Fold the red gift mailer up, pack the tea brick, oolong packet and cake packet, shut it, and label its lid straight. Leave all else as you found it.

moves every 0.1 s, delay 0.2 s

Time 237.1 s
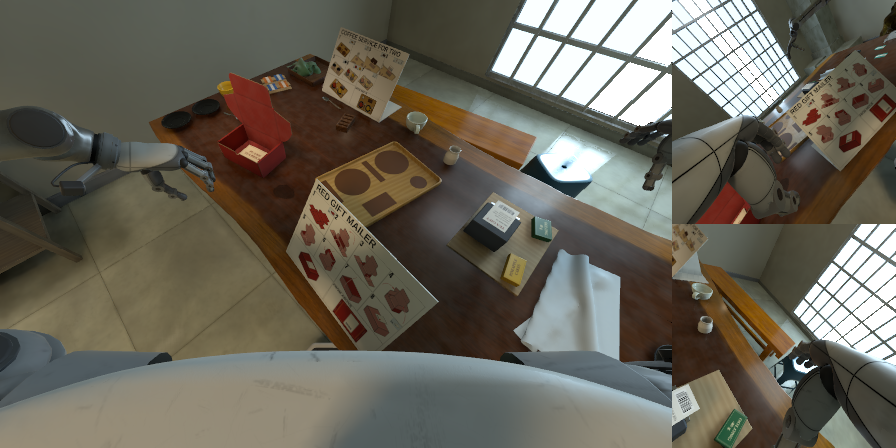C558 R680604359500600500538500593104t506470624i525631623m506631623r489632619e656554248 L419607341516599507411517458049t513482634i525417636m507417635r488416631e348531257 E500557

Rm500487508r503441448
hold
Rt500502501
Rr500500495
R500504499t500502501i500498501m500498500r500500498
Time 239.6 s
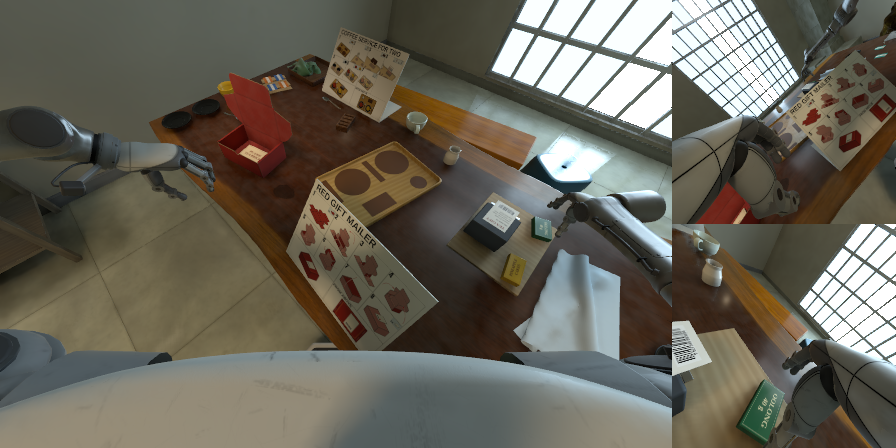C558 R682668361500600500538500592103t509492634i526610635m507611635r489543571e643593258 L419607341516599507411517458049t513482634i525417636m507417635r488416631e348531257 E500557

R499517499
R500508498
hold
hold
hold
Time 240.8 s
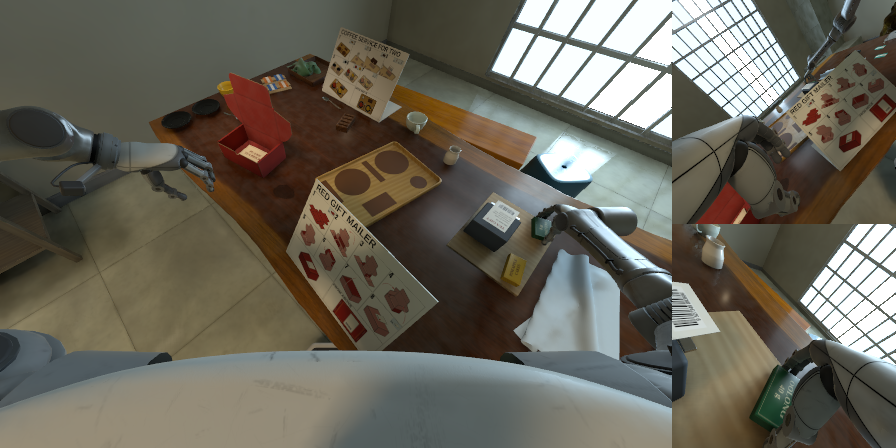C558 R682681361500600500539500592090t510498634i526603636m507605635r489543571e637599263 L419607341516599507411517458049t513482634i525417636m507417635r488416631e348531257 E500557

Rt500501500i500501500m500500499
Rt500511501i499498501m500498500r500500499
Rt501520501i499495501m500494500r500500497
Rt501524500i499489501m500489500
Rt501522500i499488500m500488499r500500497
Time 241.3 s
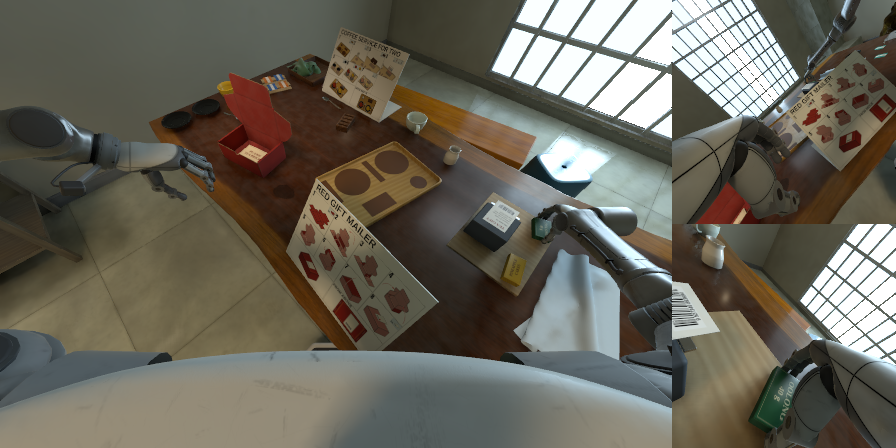C558 R682681361500600500539500592082t511502634i526600636m507600635r489543571e637599263 L419607341516599507411517458049t513482634i525417636m507417635r488416631e348531257 E500557

Rt500521499r500500497
Rt500521499r500500497
Rt500522499r500500497
Rt500522499r500501497
Rt500522499r500501497
R499496500t500522499r500501497
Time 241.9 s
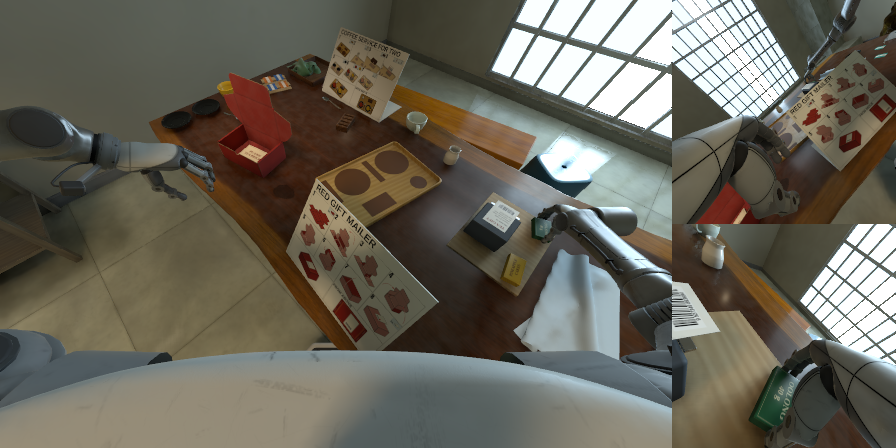C558 R682681361500600500539500592079t511503634i526598636m507599635r489543565e637599263 L419607341516599507411517458049t513482634i525417636m507417635r488416631e348531257 E500557

R499487500t500522499
R499475499t500522499r500501498
R499461498t500522499
R496450499501499500500t500522499r500502499e519474485
R487451499500494500500t500522499
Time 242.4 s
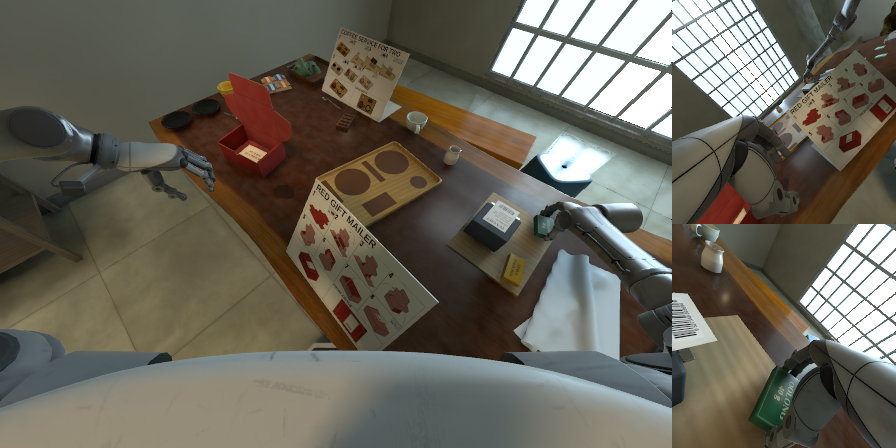C558 R682676361500600500539500592079t511503634i526598636m507599635r489545561e639597261 L419607341516599507411517458049t513482634i525417636m507417635r488416631e348531257 E500557

R477457499500488500500t500522499
R463465500500485501500t500522499
R453472500500484501500t500522499
R448477500499484501500t500522499
R446479500499484501500t500522499
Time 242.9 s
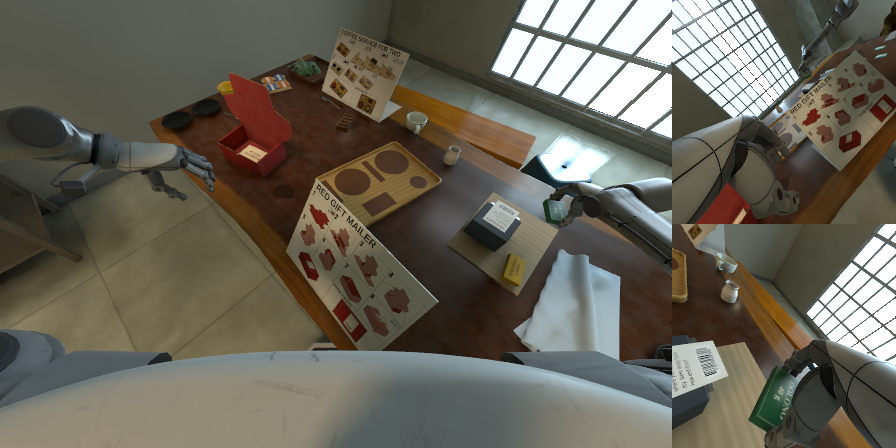C558 R673654361501600501526499597079t511503634i526598636m507599635r489547560e648584252 L419607341516599507411517458049t513482634i525417636m507417635r488416631e348531257 E500557

R448478501500484501500t500522499i500490500
R450478500500484501500t500522499
R450477500500483501500t500522499
R450477500499483502500t500522499m499489499
R451477500499483501500t500522500
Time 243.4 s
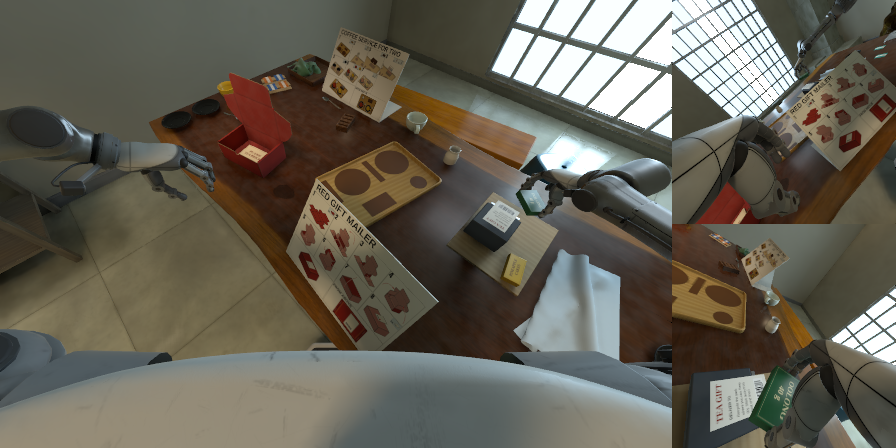C558 R646642362501600501497499600079t511503634i526598635m507599635r489547560e651577249 L419607341516599507411517458049t513482634i525417636m507417635r488416631e348531257 E500557

R451477500500483501500t500522500
R451477500500483501500t500522500
R451478500499483501500t500522499
R450478501499483501500t500522499
R450478501500483501500t500522499
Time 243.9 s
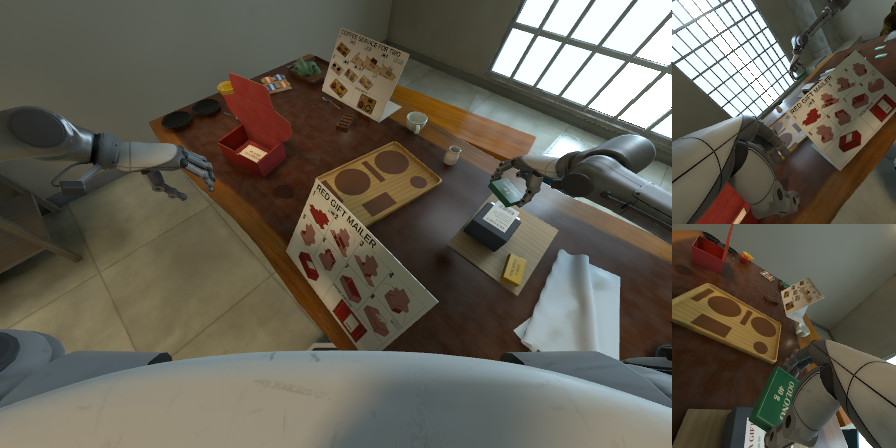C558 R620631362501600500467500594079t511503634i526598635m507599635r489547560e652571254 L419607341516599507411517458049t513482634i525417636m507417635r488416631e348531257 E500557

R450478501500482501500t500522499
R450479500500482501500t500522499
R450479500500483501500t500522499
R450480500500483501500t500522499
R449480500500482501500t500522499
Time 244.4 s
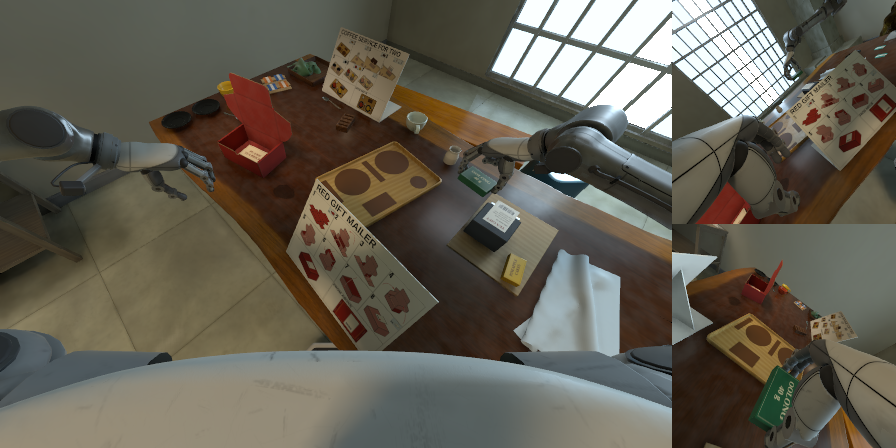C558 R594620362501600500439500579079t511503634i526598635m507599635r489547560e650571265 L419607341516599507411517458049t513482634i525417636m507417635r488416631e348531257 E500557

R450480501500482501500t500522499
R450481500499483501500t500522499
R450482500499483501500t500522499
R450483500500483501500t500522499
R450483500500483500500t500522499
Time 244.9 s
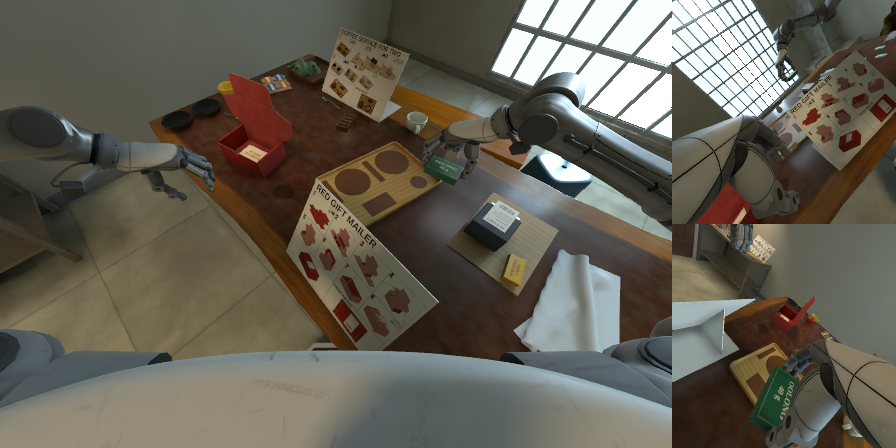C558 R567610363500600500417500556079t511503634i526598635m507599635r489547560e642573282 L419608341516599507411517458049t513482634i525417636m507417635r488416631e348531257 E500557

R450483500500483500500t500522499
R449484500500482501500t500522499
R450485500500482501500t500522499
R454487499500484501500t500522499
R473492499500491501500t500522499
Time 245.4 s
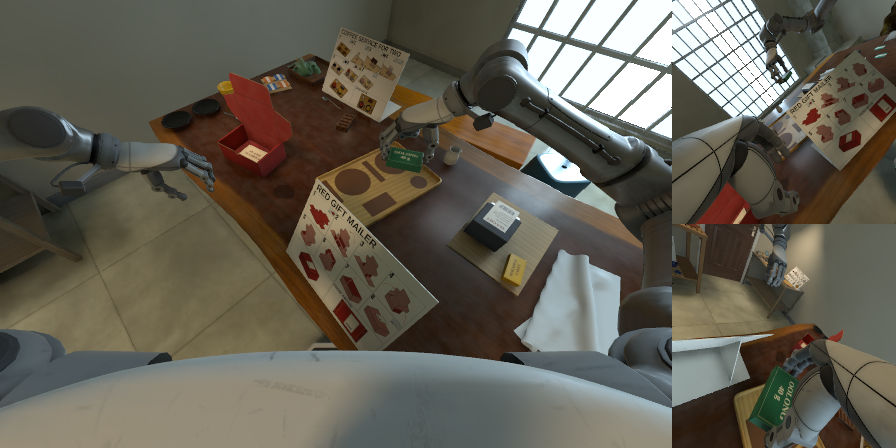C558 R540602363501600500404501526079t511503634i526598635m507599635r489547560e628573302 L419608340516599507411517458049t513482634i525417636m507417635r488416631e349531257 E500557

Rt500522500
Rt500522500i499489501
R503499498t500522499
Rt500522499
Rt500522499
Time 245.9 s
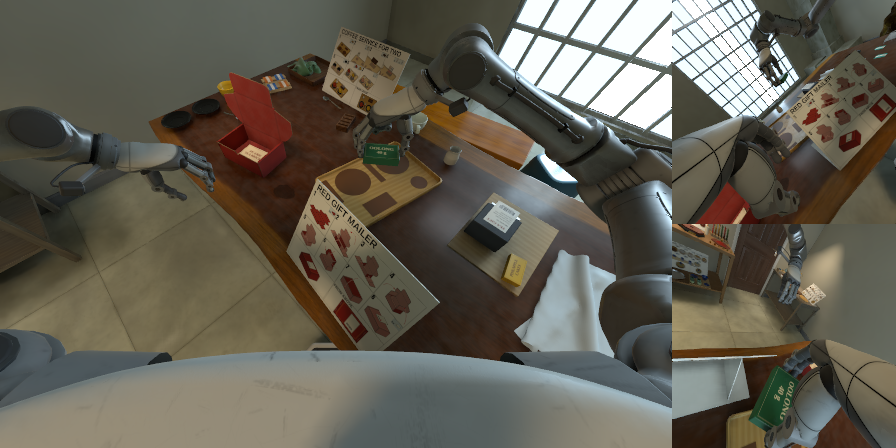C558 R528598363500600500401500512079t511503634i526598635m507599635r489547560e619573311 L419608340516598507411517458049t513482634i525417636m507417635r488416631e349531256 E500557

Rt500522499
R502499499t500522499
Rt499522499
Rt499522499
Rt499522499
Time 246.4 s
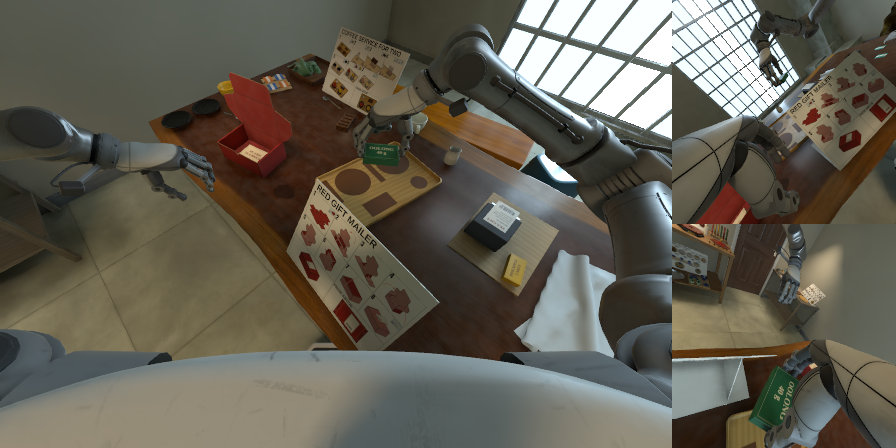C558 R528598363500600500401500512079t511503634i526598636m507599635r489547560e619573311 L419608340516598507411517458049t513482634i525417636m507417635r488416631e349531256 E500557

Rt499522499
Rt499522499 B500501499
Rt499522499 B502505498
Rt499522499 B504511497
Rt499522499 B506516495
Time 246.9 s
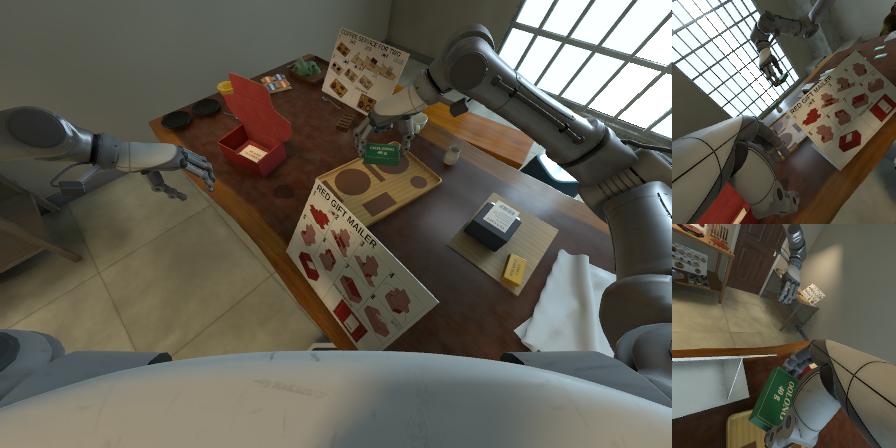C558 R528598363500600500401500512079t511503634i526598636m507599635r489547560e619573311 L419607340516598507411517458049t513482634i525417636m507417635r488416631e349531256 E500557

Rt499522499 B507521493
Rt499522499 B509526492
R499499499t499522499 B511531490
Rt499522499 B513536488
Rt499522499 B514541486
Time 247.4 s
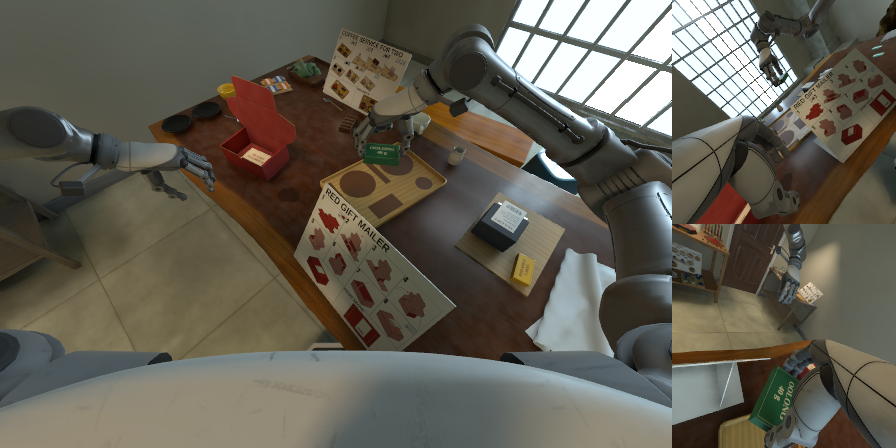C558 R528598364500600500401500512079t511503634i526598636m507599635r489547560e620573311 L419607341516599507411517458049t513482634i525417636m507417635r488416631e350531256 E500557

Rt499522499 B516545485
Rt499522499 B518549484
Rt499522499 B519553483
Rt499522499 B520557482
Rt499522499 B521560481
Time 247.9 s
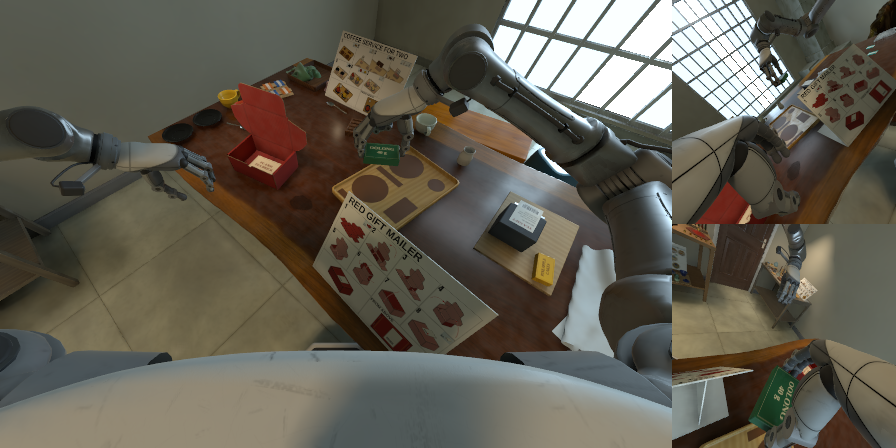C558 R528598364500600500401500512079t511503634i526598636m507599635r489547560e621573311 L419607341516599507411517458049t513482634i525417636m507417635r488416631e351531255 E500557

Rt499522499 B522561480
Rt499522499 B523564479
Rt499522499 B524566478
Rt499522499 B525569477
Rt499522499 B526570477
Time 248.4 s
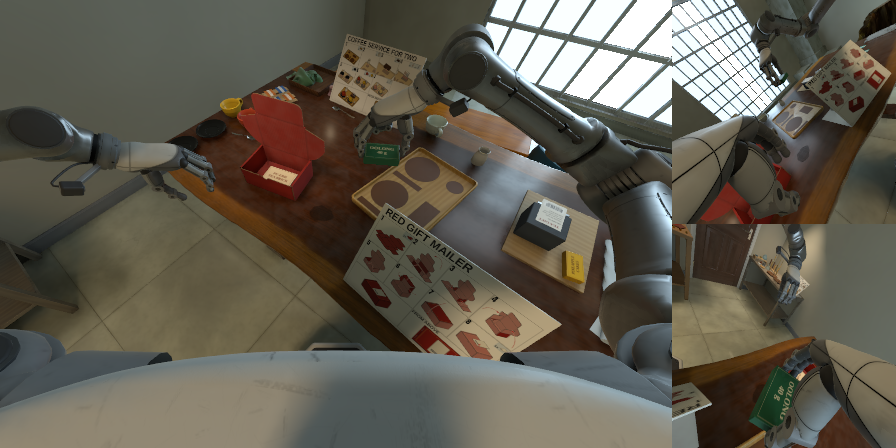C558 R528598364500600500401500512079t511503634i526598636m507599635r489547560e621573311 L419607341516599507411517458049t513482634i525417636m507417635r488416631e352531254 E500557

Rt499522499 B526571477
Rt499522499 B526570477
Rt499522499 B526572477
Rt499522499 B526571477
Rt499522499 B525569477
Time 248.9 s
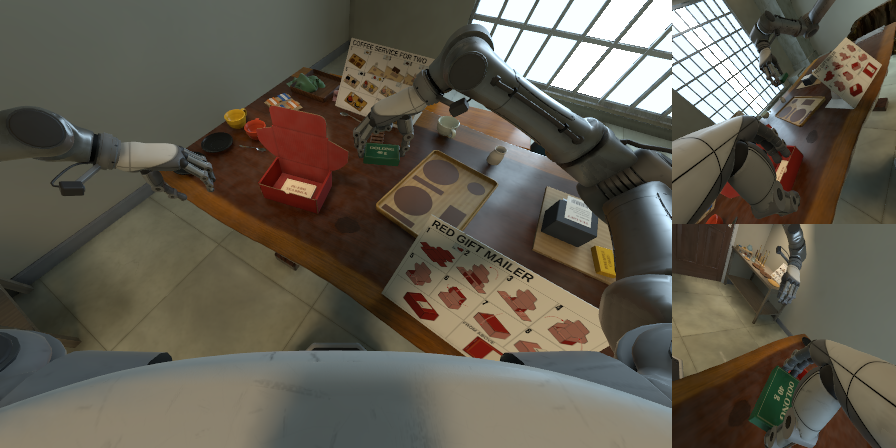C558 R528598364500600500401500512079t511503634i526598636m507599635r489547560e622573311 L419608341516598507411517458049t513482634i525417636m507417635r488416631e352531254 E500557

Rt499522499 B525568477
Rt499522499 B524567478
Rt499522499 B524565479
Rt499522499 B523564479
Rt499522499 B522561480
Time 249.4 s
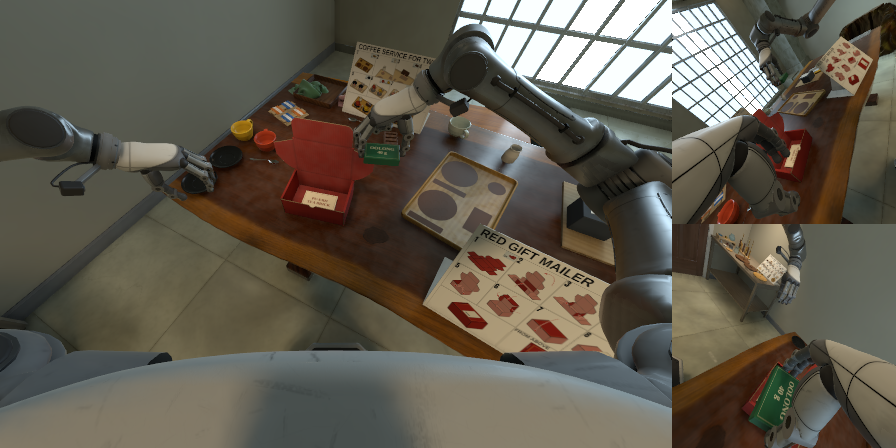C558 R528598364500600500401500512079t511503634i526598636m507599635r489547560e622573311 L419608340516598507411517458049t513482634i525417636m507417635r488416631e352531254 E500557

Rt499522499 B521557481
Rt499522499 B520554482
Rt499522499 B518551483
Rt498522499 B516546485
Rt498522499 B515542487
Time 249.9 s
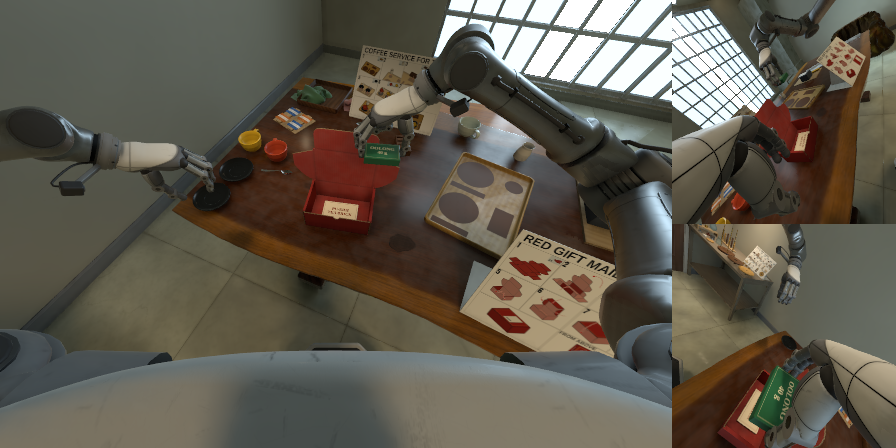C558 R528598363500600500401500512079t511503634i526598636m507599635r489547560e621573311 L419608340516598507411517458049t513482634i525417636m507417635r488416631e352531255 E500557

R502499498t498522499 B513538488
Rt498522499i499490500 B511533489
Rt498522499 B510528491
Rt498522499 B509523492
Rt498522499 B506518494
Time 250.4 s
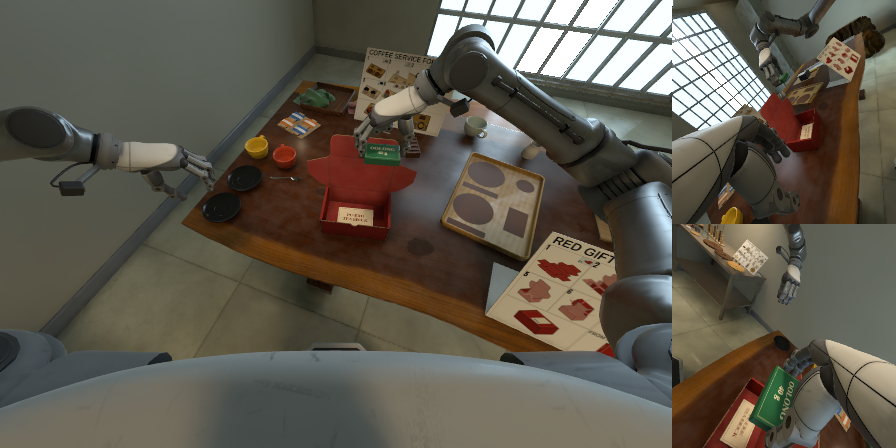C558 R528598363500600500401500512079t511503634i526598636m507599635r489547560e621573310 L419608340516598507411517458049t513482634i525417636m507417635r488416631e351531255 E500557

Rt498522499 B504513496
Rt498522499 B502507498
Rt498522499
Rt498522499
Rt498522499
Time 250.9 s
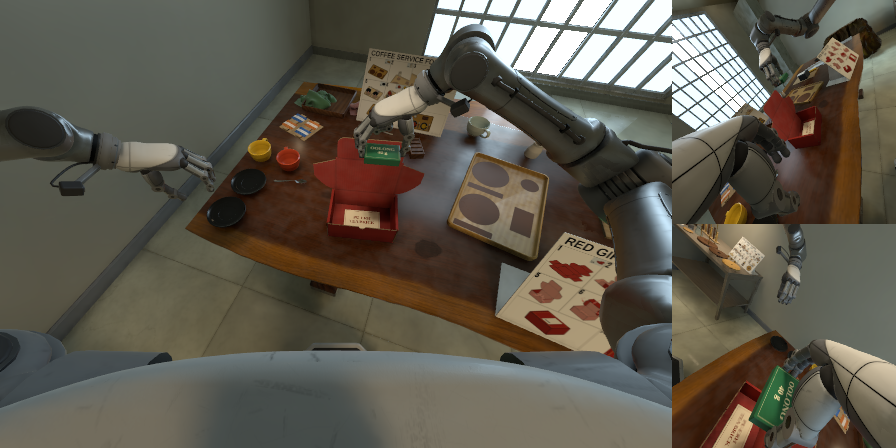C558 R528598363500600500401500512079t511503634i526598636m507599635r489547560e620573310 L419608340516598507411517458049t513482634i525417636m507417635r488416631e350531256 E500557

Rt498522499
Rt498522499
Rt498522499
Rt498522499
Rt498522499
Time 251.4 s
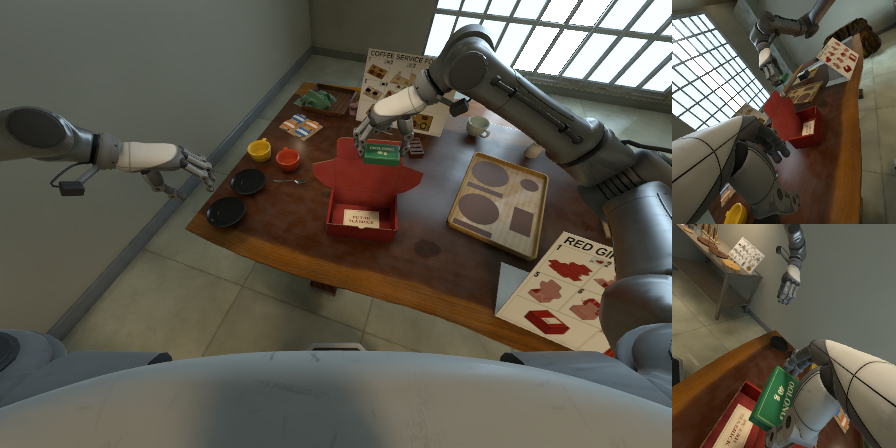C558 R528598364500600500401500512079t511503634i526598636m507599635r489547560e619573311 L419608340516598507411517458049t513482634i525417636m507417635r488416631e349531256 E500557

Rt498522499
Rt498522499
R500507500t498522499
R498527501501500500500t498522499
R496544502502500500500t497522499
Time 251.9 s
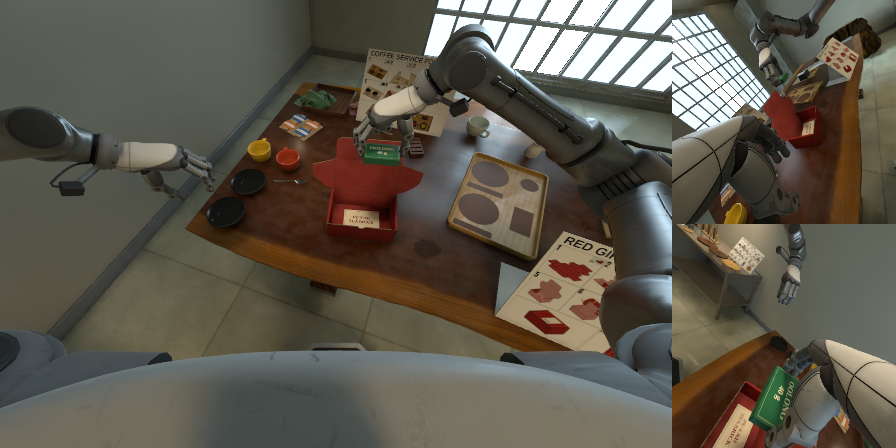C558 R528599364500600500401500512079t511503634i526598636m507599635r489547560e619573311 L419608340516598507411517458049t513482634i525417636m507417635r488416631e349531257 E500557

R496551503503500500500t497522499
R497551503503499500500t497522499
R497551503503499500500t497522499
R498550503503500499500t497522499
R498549503t497522499
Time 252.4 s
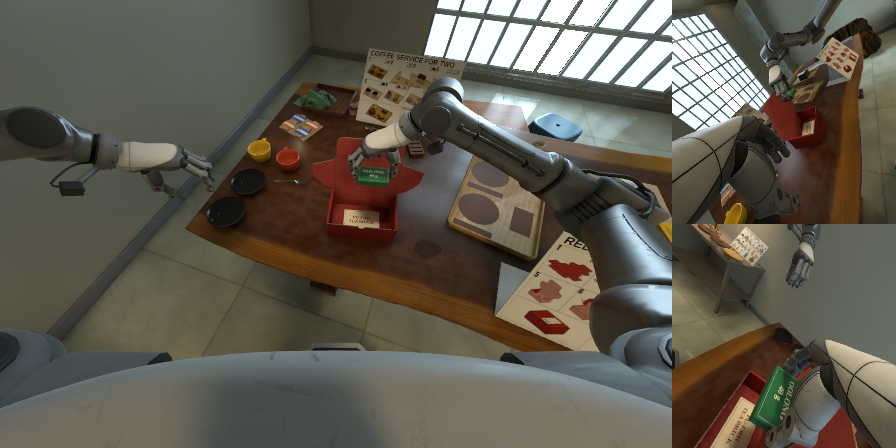C558 R526622366500600503401500511079t511503634i526598636m507599635r489547560e616584308 L419608340516598507411517458049t513482634i525417636m507417635r488416631e349531257 E500557

R498548503502500500500t497522499
R499548504t497522499
R499546503t497522499
R500544502t497522499
R500542501t497522499m500490499
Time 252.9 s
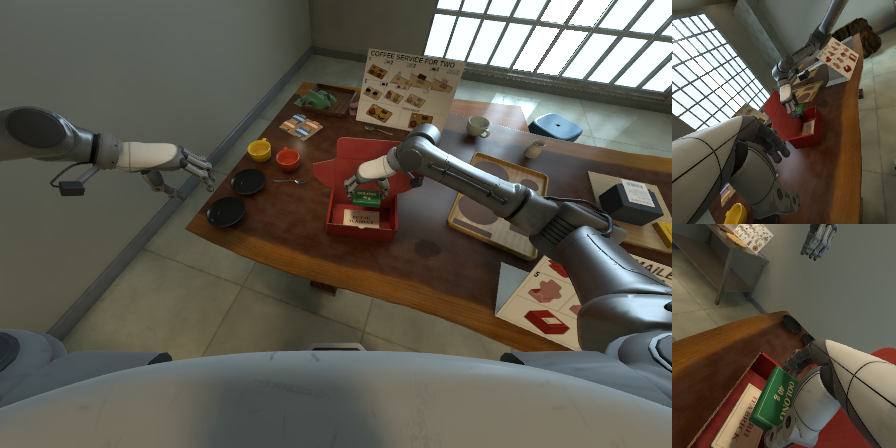C558 R524649368501600505401500511079t511503634i526598636m507599635r489547560e611597304 L419608340516598507411517458049t513482634i525417636m507417635r488416631e349531257 E500557

R501539499t497522499
R501536499t497522499
R501535498t497522499
R501531499t497522499
R501522499t497522499
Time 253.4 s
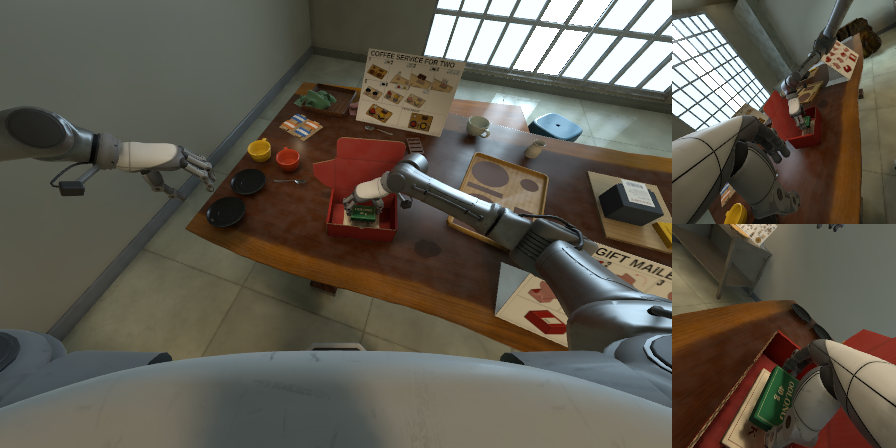C558 R524670369500600505401500511079t511503634i526598636m507599635r489547560e605606301 L419608340516598507411517458049t513482634i525417636m507417635r488416631e349531257 E500557

R501512499t497522499
R501505498t497522499
Rt497522499
Rt497522499
Rt497522499
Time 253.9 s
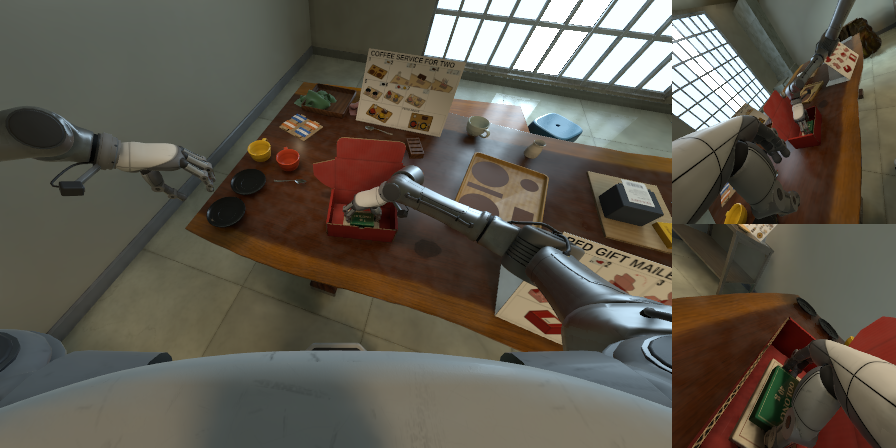C558 R524679369500600505401500511079t511503634i526598635m507599635r489547560e602610299 L419608340516598507411517458049t513482634i525417636m507417635r488416631e349531257 E500557

Rt498513500i500494501m500494500
Rt500502500i500499500m500499500
Rt500499500i500501500m500501500
hold
Rt500500501i500501500m500501500
Rt500499500i500501500m500501500
Rt499497500i500504500m500504500
Rt499494500i500507500m500507500r500498504
Ri500505500m500505500r500497507
Rr500497507
